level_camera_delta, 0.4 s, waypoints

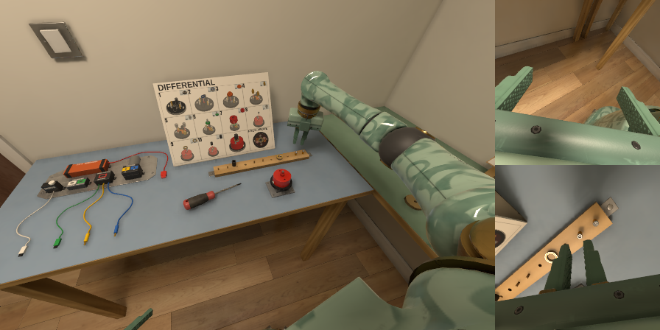R 194 437 566, -2 100 5, 98 3 -22, 17. L -211 625 40, 45 52 73, 88 -9 -47, 110. Base. Camera 1323, 0 71 71, 100 0 0

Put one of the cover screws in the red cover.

R502549499495504498500 L500500500 B500500500
